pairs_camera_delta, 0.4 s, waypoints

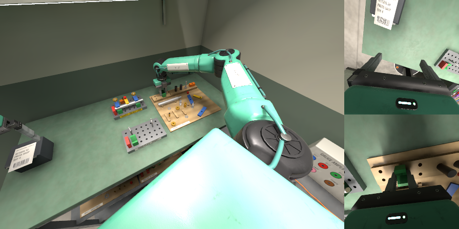R -67 -157 852, 0 66 75, 89 -35 31, 28. L -511 108 365, 0 66 75, 77 -48 43, 110. Base. Head -40 48. Camera 1440, 0 -66 -75

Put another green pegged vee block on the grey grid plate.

R: position x=+0 y=-6 z=-6 grip=-27 | L: position x=+0 y=+0 z=+0 rotation rx=+0.1 ry=+0.0 rz=+0.0 | base forward=+0 left=+0 turn_left=+0.0
